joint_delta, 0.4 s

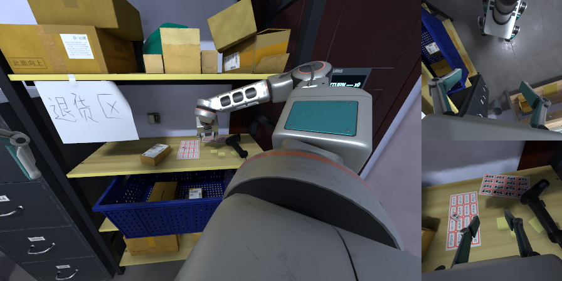R joints 12 119 -20 119 -134 80 65, 451 -693 97, 31 -57 -76, -83 -56 7, 68. L joints 131 6 -88 82 -96 126 -144, 419 -19 283, 0 0 -100, 0 100 0, 144. Torso joints 286. Camera 94 -81 432, 43 -78 -45, -88 -48 0

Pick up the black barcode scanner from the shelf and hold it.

R762611196520682340308514 L499500500501499499501500
